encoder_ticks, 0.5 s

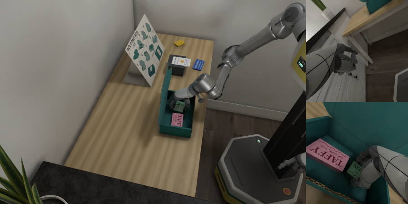R joints 22 29 -46 104 0 -86 75, 598 -197 801, 0 0 -100, 93 -37 0, 48, tips 13 18 134, 25 84 135, 6 81 135, -11 79 131. L joints -8 67 -95 136 -56 -79 106, 169 247 801, 9 1 -100, -100 0 -9, 0, tips 27 -85 102, 31 -119 131, 5 -44 69, -11 -40 63. Torso joints 785. Base. Camera 895 598 1806, -12 -65 -75, -98 18 0
2294,2377,1522,3228,2047,1073,2902,48,13,18,134,25,84,135,6,81,135,-11,79,131,1955,2806,964,3595,1406,1153,3257,0,27,-85,102,31,-119,131,5,-44,69,-11,-40,63,785,0,0,2048

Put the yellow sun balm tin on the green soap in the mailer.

2293,2377,1522,3228,2047,1073,2902,71,11,6,134,25,96,135,6,96,135,-11,96,131,1955,2806,964,3595,1406,1153,3257,0,28,-86,101,31,-118,131,6,-44,70,-11,-40,63,785,0,0,2048
